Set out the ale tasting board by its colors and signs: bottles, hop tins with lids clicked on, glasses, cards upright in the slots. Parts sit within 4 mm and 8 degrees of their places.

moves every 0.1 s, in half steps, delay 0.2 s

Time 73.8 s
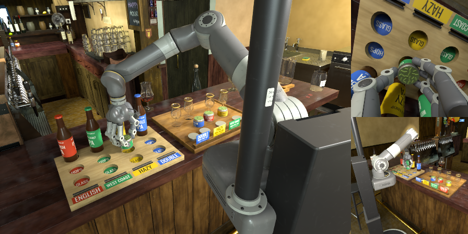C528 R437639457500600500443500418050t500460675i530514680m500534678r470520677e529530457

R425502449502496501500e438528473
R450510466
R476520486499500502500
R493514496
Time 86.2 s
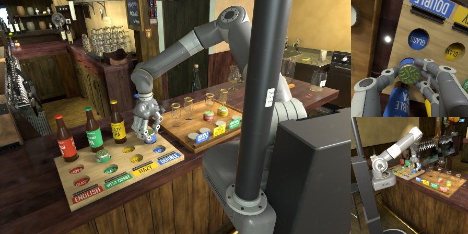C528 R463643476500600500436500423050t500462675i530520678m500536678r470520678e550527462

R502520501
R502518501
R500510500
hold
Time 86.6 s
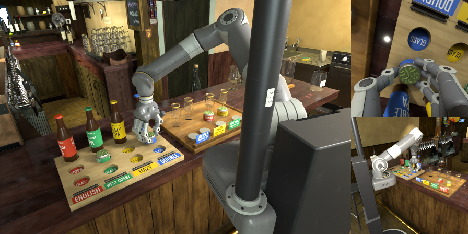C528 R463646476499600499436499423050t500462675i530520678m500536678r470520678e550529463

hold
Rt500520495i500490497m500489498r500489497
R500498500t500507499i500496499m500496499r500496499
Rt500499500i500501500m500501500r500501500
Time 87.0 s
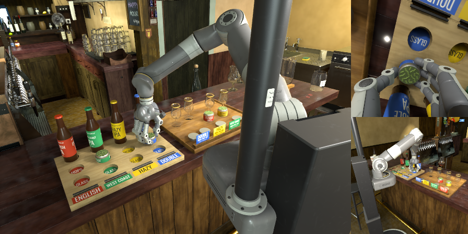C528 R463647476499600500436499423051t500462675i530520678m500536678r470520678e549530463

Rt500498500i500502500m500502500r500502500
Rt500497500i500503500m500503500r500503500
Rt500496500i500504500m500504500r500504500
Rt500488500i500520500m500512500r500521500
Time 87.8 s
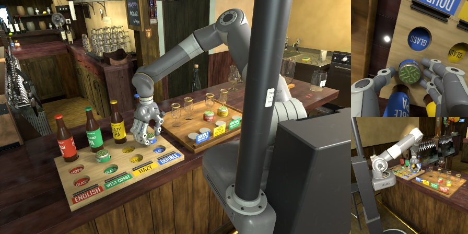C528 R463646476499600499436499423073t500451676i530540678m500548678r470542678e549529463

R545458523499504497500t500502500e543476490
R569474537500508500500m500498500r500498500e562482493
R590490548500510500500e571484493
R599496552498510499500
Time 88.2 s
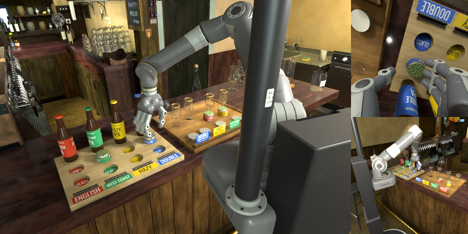C528 R470637480499600500434500425069t500453676i530545678m500545678r470545678e555524460

R597496551498508499500
R594496554500510500500
R594496559501510498500e562496489
R592498562501510498500
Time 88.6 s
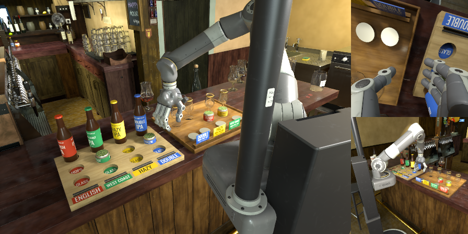C528 R492636491499600500429499430068t500453676i530545678m500545678r470544678e571520458

R586498568500510500500
R582496573500510500500
R578496576501510498500
R577496579501510498500e528520507
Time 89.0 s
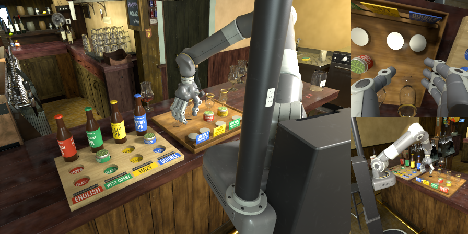C528 R512635506499600500424499435068t500453676i530545678m500545678r470544678e583520456

R577496579501510498500e527524509
R576498576501508498500e520524510
R568498570501508498500
R546506550500506500500
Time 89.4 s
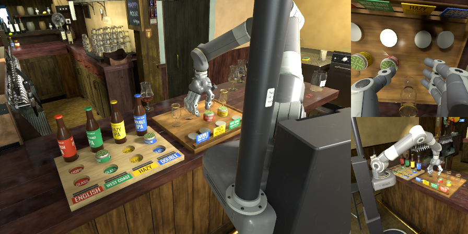C528 R529634524500600500419500441068t500453676i530545678m500545678r470544678e590524457

R528512530500504500500
R512510513
R503502504
hold
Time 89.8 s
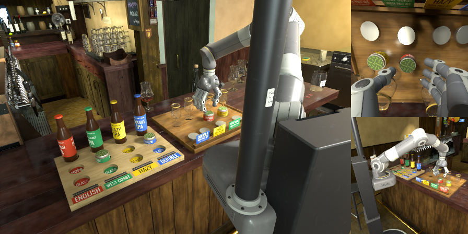C528 R539636533499600499417499445068t500453676i530545678m500545678r470544678e593529459

hold
hold
R501512498
R503528499
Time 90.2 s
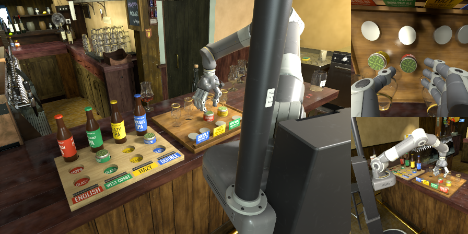C528 R539636534500600500417500445068t500453676i530545678m500545678r470544678e592529460

R503542499
R503548499t500504500i500497500m500497500r500497500
R503542499t500505500
R500528500t500503500m500497500
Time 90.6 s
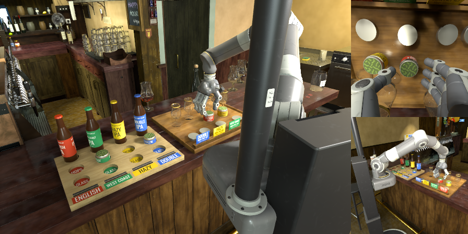C528 R539643533500600499417500445068t500453676i530545678m500545678r470544678e593532461

R500514500t500507499i500496500m500496500r500496500
R500504500t500501500i500499500m500499500r500499500
Rt500499500
Rr500501500
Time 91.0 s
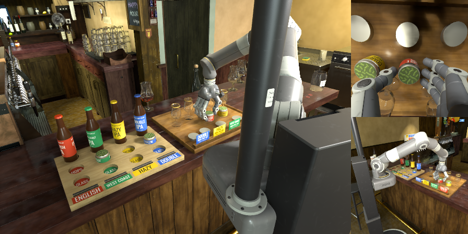C528 R539648533500600499417500445059t500458676i530541678m500541678r470541678e593535463

Rt500504500i500496500m500496500r500496500
Ri500495500m500495500r500495500
Rm500495500r500495500
Rt500505500i500495500m500495500r500495500
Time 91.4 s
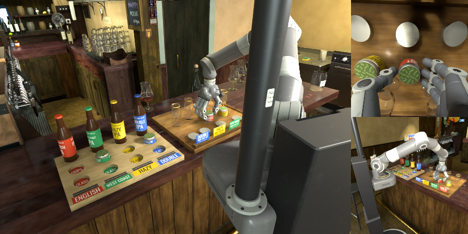C528 R539648533500600500417500445058t500458676i530540678m500540678r470539678e593535463

Rt500499500i500495500m500500499r500495500
Rt500499500i500495500r500495500
Ri500495500r500495500
Ri500495500r500495500
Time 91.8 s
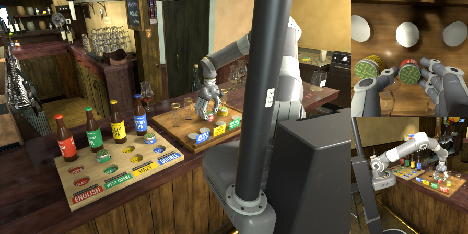C528 R539648533500600500417500445054t500460676i530534678m500538678r470533678e593535463

Ri500495500m500500501r500495500
Ri500495500r500495500
Ri500495500r500495500
Ri500495500r500495500
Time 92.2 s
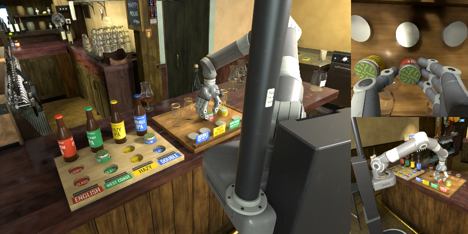C528 R539648533500600500417500445056t500460676i530528678m500539678r470528678e593535463

Ri500495500r500495500
Ri500495500r500499500
Ri500495500
Ri500495500
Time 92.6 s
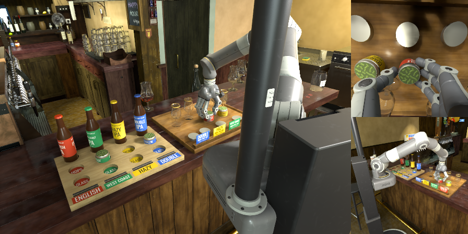C528 R539648533500600500417500445056t500459676i530522678m500539679r470523678e593535463

Rt500506499i500498499m500496499r500496499
Rt500517496i500494497m500491498r500491497
Rt500526493i500489496m500486497r500486496
Rt500527492i500487495m500486497r500486495
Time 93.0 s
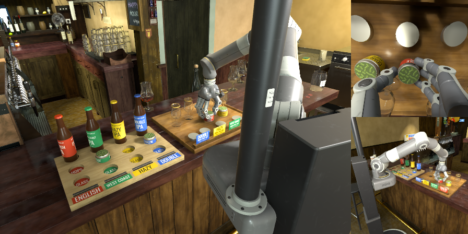C528 R539648533500600500417500445054t500460676i530520678m500537678r470523678e593535463

Rt500527492i500485495m500485497r500485495
Rr500485495
hold
hold
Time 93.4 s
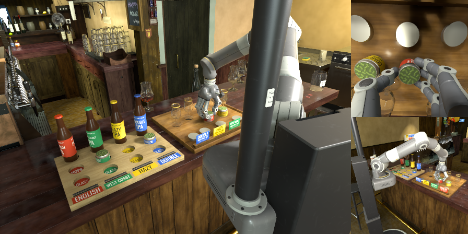C528 R539648533500600500417500445050t500462675i530520678m500536678r470521678e593535463

R499482497e504494496
R495464493e504482488
R478462478501498498500e496472485
R457472456501494498500
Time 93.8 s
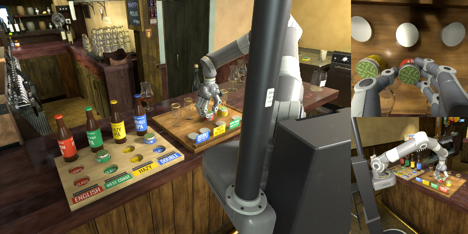C528 R539645533500600500417500445050t500462675i530520678m500536678r470521678e593534462

R439476440500492500500
R429480428500492500500
R424482424500490500500
R425482422497490501500e476476490
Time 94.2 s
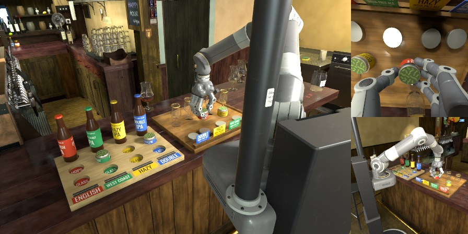C528 R529639523500600501419501441050t500462675i530520678m500536678r470521678e591528459

R424482424497492501500e478480491
R426482424500492500500e471480492
R424480424500490500500
R424482424497490501500
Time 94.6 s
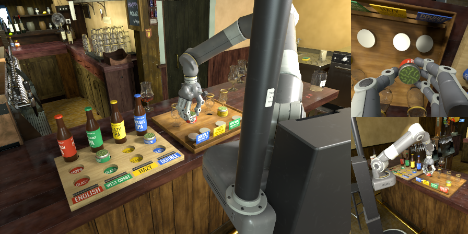C528 R512635505500600500424500436050t500462675i530520678m500536678r470521678e585521456

R424482424497490501500
R426482425500492500500
R424482424500492500500e457490496
R422482424499490502500e457496501
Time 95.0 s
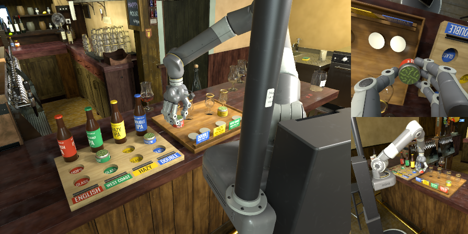C528 R495631488500600500429500430050t500462675i530520678m500536678r470521678e576516454

R420486428499490502500e450498502
R417488433500490500500e441502501
R413490438498490499500
R409492441497490501500
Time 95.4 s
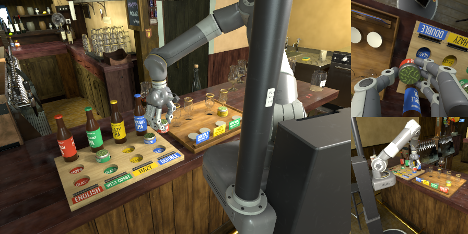C528 R477628472500600501434501425050t500462675i530520678m500536678r470521678e565514453

R406496446499492502500
R405498452499492502500
R404500451499490502500e419528501
R404500451502490501500e419530497
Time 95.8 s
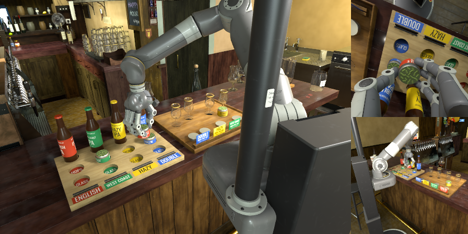C528 R457627459500600500439500421050t500462675i530520678m500536678r470521678e549517454

R404500451502490501500
R404498451499492502500
R404498451499492502500
R403500453501490503500
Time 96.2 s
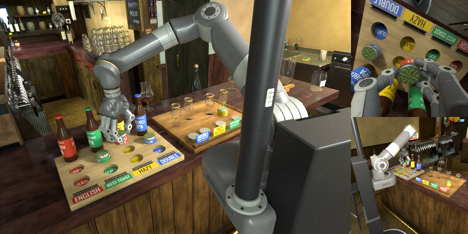C528 R435627448501600500445500416050t500462675i530520678m500536678r470521678e530523452

R403500453502490501500e416540466
R404500451502490501500e416544462
R404506451501490503500e418544454
R409516454501492503500e421548449
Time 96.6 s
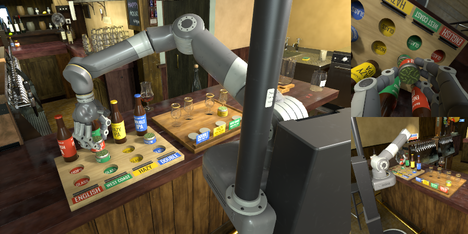C528 R413627437501600500451500413050t500462675i530520678m500536678r470521678e510531446

R432542466499494502500e437552461
R456566480e456554480
R481564493501498503500e479542498
R497546501
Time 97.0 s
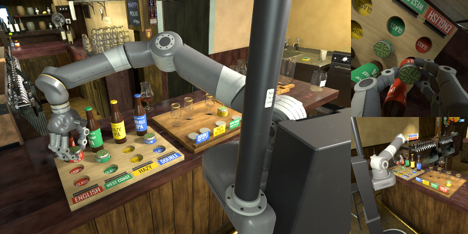C528 R395634428501600499456500410050t500462675i530520678m500536678r470521678e493542435

R504522502
R502506501
hold
hold
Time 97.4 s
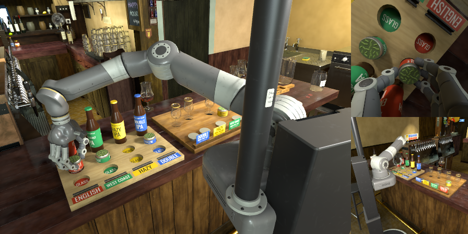C528 R394642427500600500457500410050t500462675i530520678m500536678r470521678e489549435

hold
hold
R501502503
R500506504498500499500
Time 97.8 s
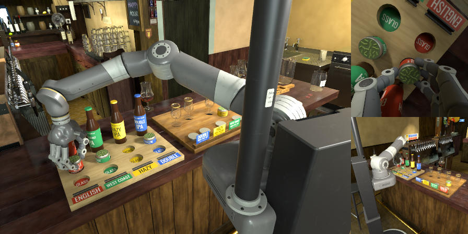C528 R394642427500600500457500410050t500462675i530520678m500536678r470521678e490549435

R500512504
R500516500
R501520498
R501518498
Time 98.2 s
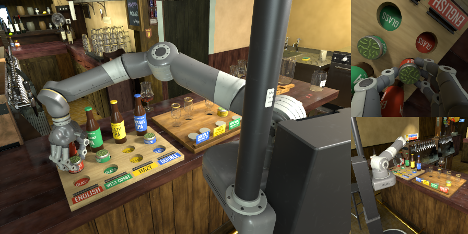C528 R394644428500600499457499410050t500462675i530520678m500536678r470521678e489550435

R500510500
hold
hold
Rt500514497i500493498m500492499r500493498
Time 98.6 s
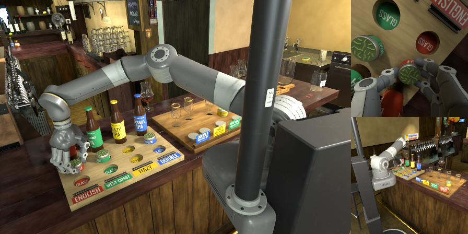C528 R394647428500600499457499410050t500462675i530520678m500536678r470521678e489552435

R500498500t500501500i500499500m500499500r500499500
Rt500498500i500501500m500501500r500501500
Rt500498500i500503500m500503500r500503500
Rt500497500i500504500m500504500r500504500
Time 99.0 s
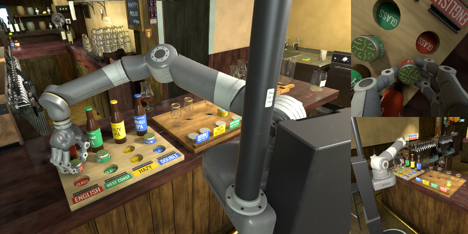C528 R394647428500600499457499410053t500461676i530520678m500537678r470522678e489552435

Rt500493500i500513500m500508500r500513500
Rt500489500i500526499m500510500r500518500
R500496500t500493500i500525499r500523499
R502480501t500498500i500513500m500503500r500513500
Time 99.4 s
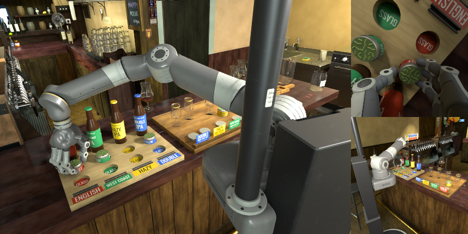C528 R394647428500600499457499410063t500456676i530528678m500542678r470530678e489552435

R505460503t500502500i500502500m500498500r500505500
R521454511500502500500m500497500
R542458523
R567474541498504499500r500499500e561460549
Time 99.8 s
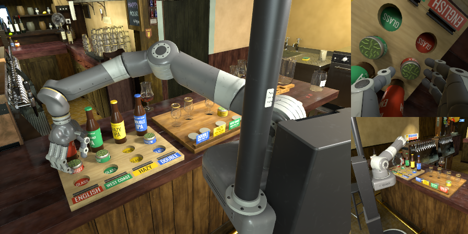C528 R394641428500600499457499410071t500452676i530546678m500547678r470546678e490549435

R587490553498506499500e577464561
R595498559e584462556
R595498557500504500500e582462546
R594498554500506500500e582466542
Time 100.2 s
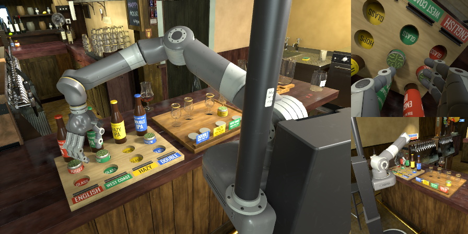C528 R410637438500600499454499411069t500453676i530545678m500545678r470545678e502540445

R595498557499506497500e581470534
R594498559499504497500e579474529
R595498557499504497500e582474524
R595498557500506500500e582474519
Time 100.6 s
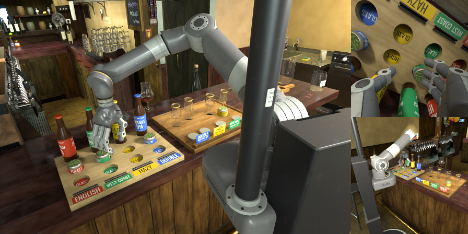C528 R431636451500600499451499413069t500453676i530545678m500545678r470545678e521532454

R595498557500506500500e580476514
R593498556499504497500e578478510
R593498556499504497500e576480505
R595498557501506498500e578482501
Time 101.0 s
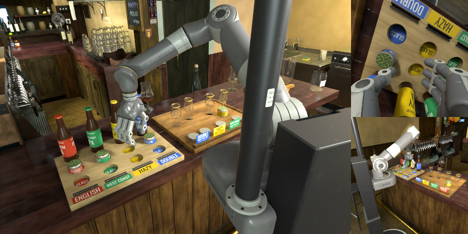C528 R453636464499600499447499415069t500453676i530545678m500545678r470545678e540526459

R595498557501506498500
R594498559500506500500
R590498561
R587498562499504497500e564496497
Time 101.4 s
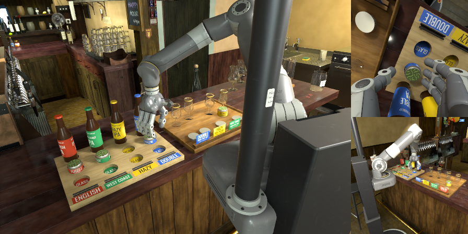C528 R474635476500600500444499417068t500453676i530545678m500545678r470545678e558522459

R588498565499506497500
R586498568500506500500
R586498570500506500500
R584498569501506498500e547506495
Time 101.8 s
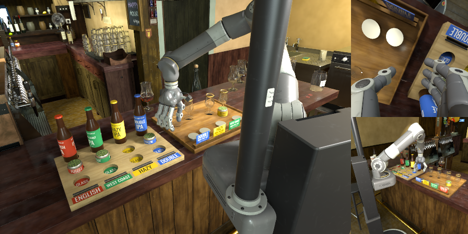C528 R494635491500600499441499419068t500453676i530545678m500545678r470545678e573520458

R584500569e545510496
R586500570501504498500e542510497
R586498570501506498500
R584498569502506501500
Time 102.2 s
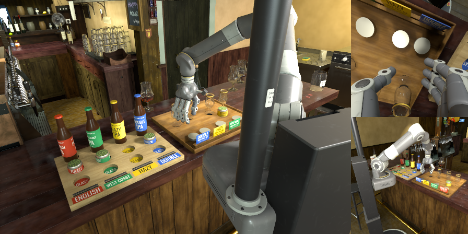C528 R512635506500600499438499421068t500453676i530545678m500545678r470545678e584521456

R584498569500506500500
R584498569501504498500e528520503
R584498569503504499500e527522505
R585500567501506498500e523522507
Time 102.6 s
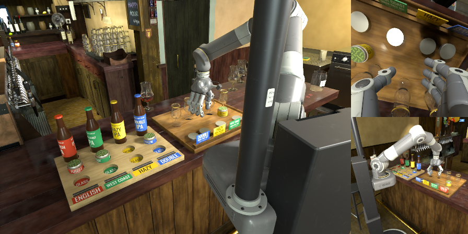C528 R531634522500600499435499424068t500453676i530545678m500545678r470545678e592524456

R584498569501506498500e518524509
R580500567502506501500e515526510
R574500562e510526512
R554506543501502498500e505524512
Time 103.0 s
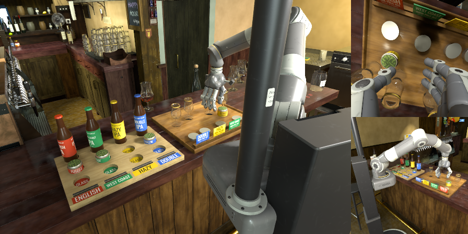C528 R550634538500600499432499427068t500453676i530545678m500545678r470545678e598530458

R530512524501502498500
R512510511
hold
hold
